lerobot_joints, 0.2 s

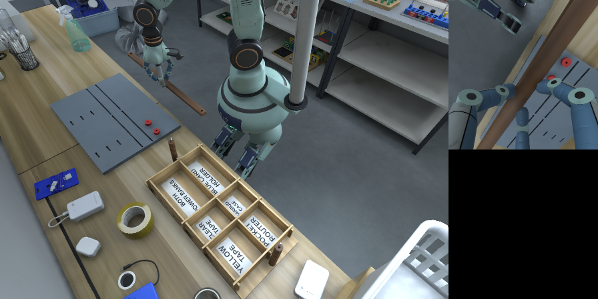R joints 36 -8 135 8 44 -43, 225 -171 192, 0 -1 -100, 100 2 0, 34, tips 0 -19 146, 24 13 146, -24 13 146. Torso joints 199. Base. Camera 604 620 810, -41 -47 -78, -75 66 0
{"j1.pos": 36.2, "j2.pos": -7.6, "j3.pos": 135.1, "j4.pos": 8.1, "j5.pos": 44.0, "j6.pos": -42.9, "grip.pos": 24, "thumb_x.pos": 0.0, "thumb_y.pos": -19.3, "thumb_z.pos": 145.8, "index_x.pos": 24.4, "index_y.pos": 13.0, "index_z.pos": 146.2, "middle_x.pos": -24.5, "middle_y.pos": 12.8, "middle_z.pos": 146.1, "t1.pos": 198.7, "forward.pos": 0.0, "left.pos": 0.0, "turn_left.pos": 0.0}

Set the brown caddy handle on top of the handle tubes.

{"j1.pos": 27.8, "j2.pos": -14.1, "j3.pos": 139.2, "j4.pos": 6.4, "j5.pos": 45.8, "j6.pos": -33.3, "grip.pos": 13, "thumb_x.pos": 0.0, "thumb_y.pos": -0.6, "thumb_z.pos": 135.8, "index_x.pos": 18.9, "index_y.pos": -0.3, "index_z.pos": 142.0, "middle_x.pos": -18.0, "middle_y.pos": -1.4, "middle_z.pos": 141.1, "t1.pos": 198.7, "forward.pos": 0.0, "left.pos": 0.0, "turn_left.pos": 0.0}
